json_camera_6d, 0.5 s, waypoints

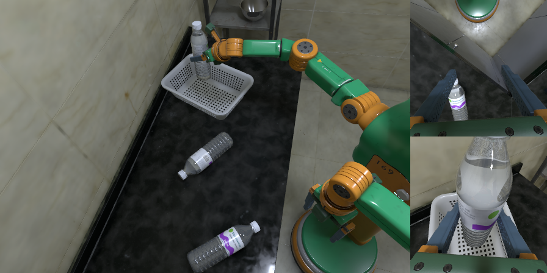R -19 -307 1061, -48 -15 86, 78 -53 34, 57. L 278 204 674, 12 55 83, 48 69 -53, 80. Camera 906, -11 -55 -83
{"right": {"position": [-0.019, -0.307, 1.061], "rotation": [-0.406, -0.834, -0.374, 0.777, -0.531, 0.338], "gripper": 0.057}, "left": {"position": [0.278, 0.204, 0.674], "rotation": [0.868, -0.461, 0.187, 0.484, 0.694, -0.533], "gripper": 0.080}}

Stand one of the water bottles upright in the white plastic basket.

{"right": {"position": [-0.020, -0.330, 1.072], "rotation": [-0.458, -0.744, -0.487, 0.708, -0.636, 0.306], "gripper": 0.045}, "left": {"position": [0.278, 0.204, 0.674], "rotation": [0.868, -0.461, 0.187, 0.484, 0.694, -0.534], "gripper": 0.080}}
